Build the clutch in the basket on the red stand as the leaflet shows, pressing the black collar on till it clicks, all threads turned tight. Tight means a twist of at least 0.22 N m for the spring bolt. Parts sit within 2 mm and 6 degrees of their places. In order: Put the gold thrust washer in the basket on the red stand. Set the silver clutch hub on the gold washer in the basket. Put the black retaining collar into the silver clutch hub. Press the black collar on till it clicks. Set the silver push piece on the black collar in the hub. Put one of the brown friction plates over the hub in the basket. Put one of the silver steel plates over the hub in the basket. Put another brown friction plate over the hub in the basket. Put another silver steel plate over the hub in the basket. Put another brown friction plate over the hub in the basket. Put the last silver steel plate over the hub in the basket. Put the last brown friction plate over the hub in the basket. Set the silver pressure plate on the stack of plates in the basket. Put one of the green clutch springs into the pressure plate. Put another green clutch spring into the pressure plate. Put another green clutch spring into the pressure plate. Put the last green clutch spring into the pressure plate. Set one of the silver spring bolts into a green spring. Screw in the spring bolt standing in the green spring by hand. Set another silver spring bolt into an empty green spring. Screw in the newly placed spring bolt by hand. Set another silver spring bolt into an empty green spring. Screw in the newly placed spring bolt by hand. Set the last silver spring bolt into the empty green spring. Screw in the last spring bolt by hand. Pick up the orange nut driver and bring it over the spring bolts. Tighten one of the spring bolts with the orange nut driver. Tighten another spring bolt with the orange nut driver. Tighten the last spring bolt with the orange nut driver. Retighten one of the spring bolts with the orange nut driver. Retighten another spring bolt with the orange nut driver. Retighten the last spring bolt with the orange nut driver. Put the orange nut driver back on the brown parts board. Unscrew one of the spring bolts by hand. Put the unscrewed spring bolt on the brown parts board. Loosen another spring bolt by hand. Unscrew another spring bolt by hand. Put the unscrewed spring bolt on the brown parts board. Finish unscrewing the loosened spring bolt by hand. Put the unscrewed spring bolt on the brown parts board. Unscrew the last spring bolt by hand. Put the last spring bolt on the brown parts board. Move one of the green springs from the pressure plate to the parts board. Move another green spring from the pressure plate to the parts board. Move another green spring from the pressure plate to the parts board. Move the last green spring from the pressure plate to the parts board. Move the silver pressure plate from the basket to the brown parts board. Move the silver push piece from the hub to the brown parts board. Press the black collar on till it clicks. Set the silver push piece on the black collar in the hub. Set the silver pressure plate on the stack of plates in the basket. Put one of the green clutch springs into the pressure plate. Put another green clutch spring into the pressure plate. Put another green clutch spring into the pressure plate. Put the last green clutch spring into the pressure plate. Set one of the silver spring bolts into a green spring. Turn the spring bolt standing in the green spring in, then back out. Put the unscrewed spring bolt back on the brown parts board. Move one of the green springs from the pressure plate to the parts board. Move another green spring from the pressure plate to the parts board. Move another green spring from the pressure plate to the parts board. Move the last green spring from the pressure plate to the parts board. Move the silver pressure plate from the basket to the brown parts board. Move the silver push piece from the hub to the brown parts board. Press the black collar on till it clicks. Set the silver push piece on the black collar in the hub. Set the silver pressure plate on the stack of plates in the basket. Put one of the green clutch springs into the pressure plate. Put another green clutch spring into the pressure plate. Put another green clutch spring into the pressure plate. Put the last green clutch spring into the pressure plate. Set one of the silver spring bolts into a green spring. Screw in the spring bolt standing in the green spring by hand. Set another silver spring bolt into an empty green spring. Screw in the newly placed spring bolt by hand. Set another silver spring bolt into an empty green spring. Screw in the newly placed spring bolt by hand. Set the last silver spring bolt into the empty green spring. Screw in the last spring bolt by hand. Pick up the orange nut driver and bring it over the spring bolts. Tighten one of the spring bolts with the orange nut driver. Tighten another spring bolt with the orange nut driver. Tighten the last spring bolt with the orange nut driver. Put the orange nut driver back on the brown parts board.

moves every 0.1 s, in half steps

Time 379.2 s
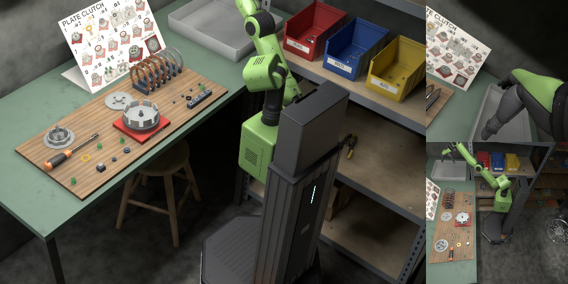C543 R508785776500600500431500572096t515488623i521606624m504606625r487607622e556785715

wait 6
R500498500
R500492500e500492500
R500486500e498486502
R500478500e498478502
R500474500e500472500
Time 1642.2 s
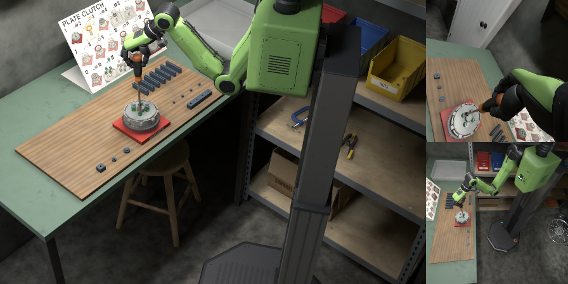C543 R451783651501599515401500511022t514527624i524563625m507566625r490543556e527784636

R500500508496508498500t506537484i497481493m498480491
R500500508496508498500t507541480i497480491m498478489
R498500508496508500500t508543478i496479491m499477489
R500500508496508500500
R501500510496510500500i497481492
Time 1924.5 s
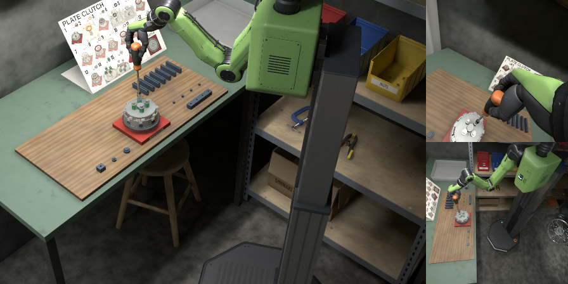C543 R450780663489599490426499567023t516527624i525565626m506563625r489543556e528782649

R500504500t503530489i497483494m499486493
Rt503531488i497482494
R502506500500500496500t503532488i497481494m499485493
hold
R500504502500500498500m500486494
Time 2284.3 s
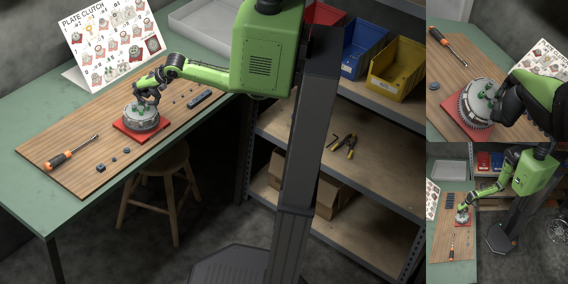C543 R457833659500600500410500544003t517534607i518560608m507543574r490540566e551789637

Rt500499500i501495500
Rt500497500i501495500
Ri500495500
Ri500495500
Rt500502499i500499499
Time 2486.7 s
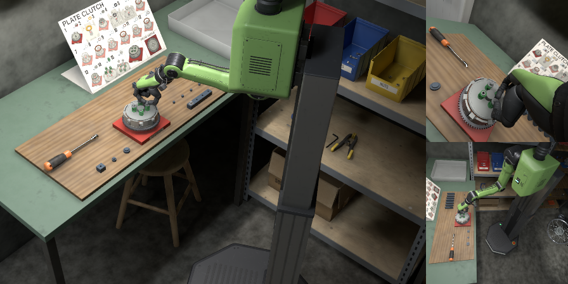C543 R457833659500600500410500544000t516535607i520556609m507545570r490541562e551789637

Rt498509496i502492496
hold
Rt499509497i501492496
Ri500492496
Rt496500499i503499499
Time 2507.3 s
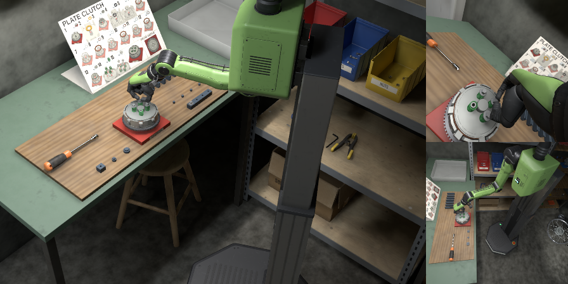C543 R450833664500600500412500548001t518533606i519555608m506543574r490540566e544789640

Rt500504498i500497497m500500497r500500497
Rt500504498
Rt501504498i501496498m500500497r500500497
Rt501505498i501495498m500500497r500500497
Rm500500497
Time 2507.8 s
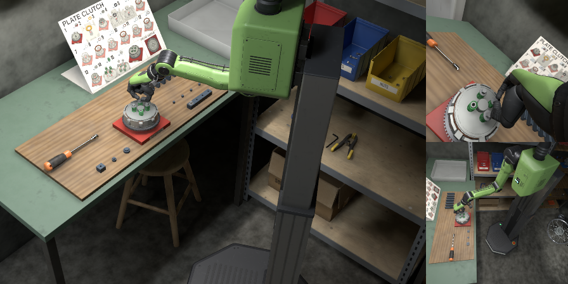C543 R450833664500600500412500548000t518535606i519555608m507544570r490540562e544789640

Rt500505498i501494497m500500497r500500497
Rm500500497r500501497
Rm500500497
Rm500500497r500501498
hold
Rm500501498r500501498
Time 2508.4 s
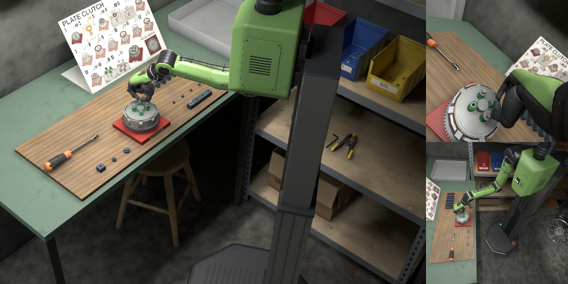C543 R450833664500600500412500548000t517535606i519555608m507544564r490542557e544789640

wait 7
Rt501503498i501498498m500500501r500500501
Rt500498500i500504500m500500502r500499502
Ri500505500m500500503r500499503
R500500498500500500500t500498500m500500503
Rt501499500i499502500r500500502
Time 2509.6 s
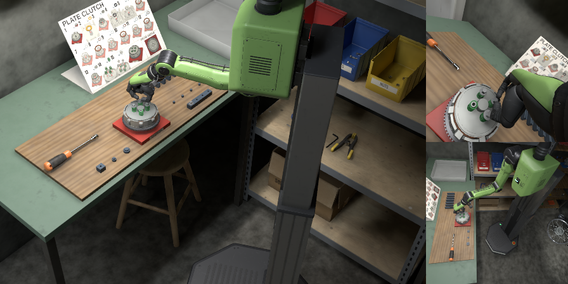C543 R450833664500600500412500548004t518533606i519559608m507545566r490541559e544789640

Rm500500502
Ri499499500r500500502
Rt501502499i501496499m500500502
Rt500505499i501492498
Rt501508498i502490497
Rt499507499r500500501
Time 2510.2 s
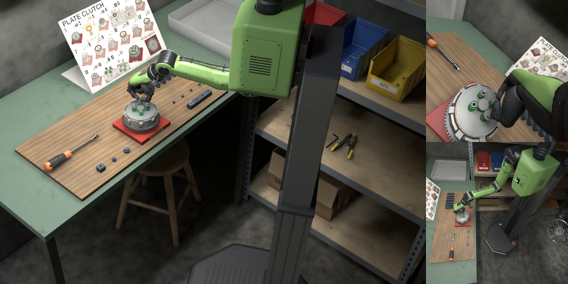C543 R450833664500600500412500548000t518535605i519556608m507544569r490541561e544789640

Rt499507498i501492497m500500501
Ri501492496
Rt499507496i502492496
Rt499508496
Rt498508496
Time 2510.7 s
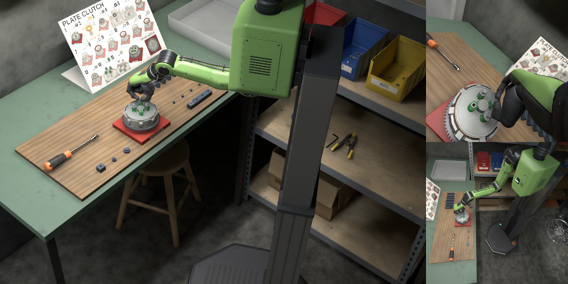C543 R450833664500600500412500548000t516536606i521555609m507544570r490541562e544789640

Ri501491496
Rt498509497
hold
Rt496501500i501499499
Rt495499499i502501499
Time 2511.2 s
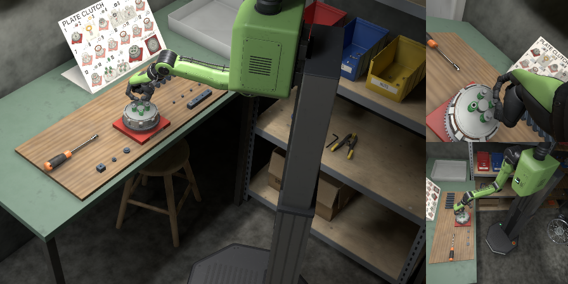C543 R450833664500600500412500548000t512537607i525553609m507544570r490541562e544789640

Rt496498499i502503499
Rt500497499i501504500
Rt505497500i496504500
Rt509497500i493504500
Rt509498500i493502500
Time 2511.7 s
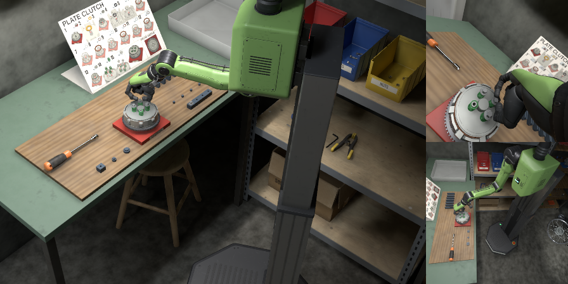C543 R450833664500600500412500548003t513533606i523559608m507544570r490541562e544789640

Rt506501500i496499500
Rt502504499i499494499
Rt501508498i501490498
Rt499508498i501491497
hold
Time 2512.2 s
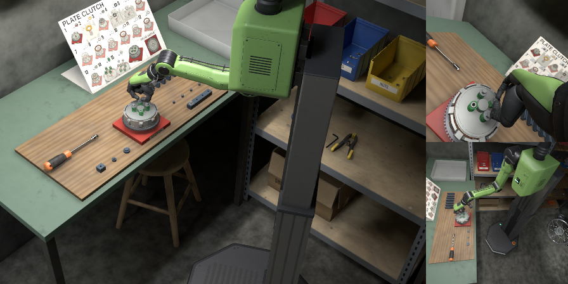C543 R450833664500600500412500548000t518535607i519556609m507544570r490541562e544789640

Ri501492496
Rt499507497i502492496
Rt498508496
Ri502491496
Rt498509496
Ri501491496
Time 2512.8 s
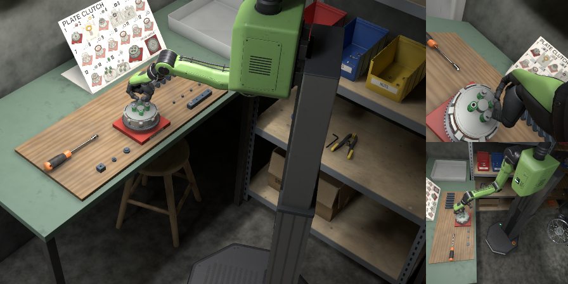C543 R450833664500600500412500548000t515535607i522555609m507544570r490541562e544789640

Rt499509496
Rt497502499i502497498
Rt496499499i503500499
Rt495498499i503502499
Rt498498500
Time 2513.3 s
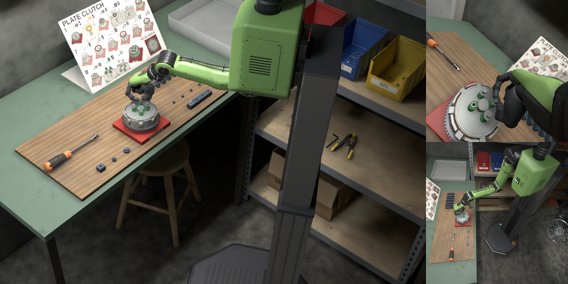C543 R450833664500600500412500548000t509536606i527554608m507544570r490541562e544789640

Rt503498500i498504500
Rt508497500i494504500
Rt509497500i491503500
Rt507499500i494500500
Rt503503499i497496499
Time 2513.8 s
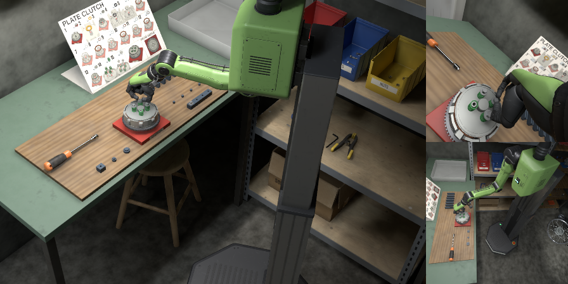C543 R450833664500600500412500548004t517533606i519559608m507544570r490541562e544789640

Rt501507498i500492498
Rt501508497i502491497
R500500500t499507498i501492497
hold
Rt498507497i501492496
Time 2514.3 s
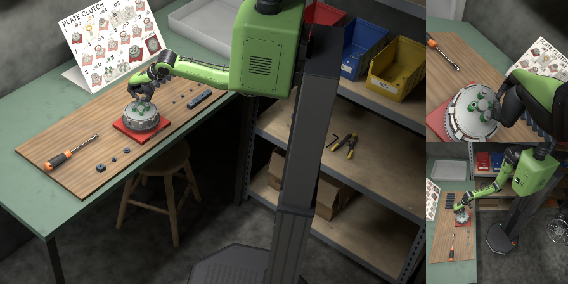C543 R450833664500600500412500548000t517535607i518556609m507544570r490541562e544789640

Rt498508497i502492496
Ri503491496
Rt498508496
Rt499509496
Ri499491495
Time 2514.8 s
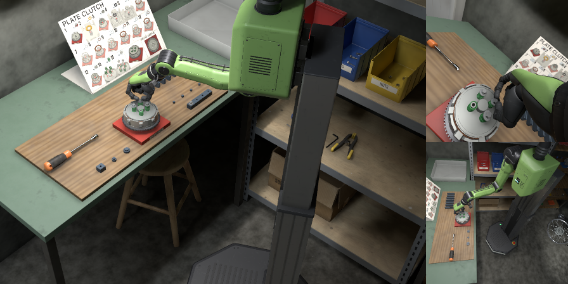C543 R450833664500600500412500548000t512536607i523555609m507544570r490541562e544789640

Rt501509496
Rt498500499i502498499
Rt496498499i503501499
Rt497498500i503502500
Rt501497500i500504500
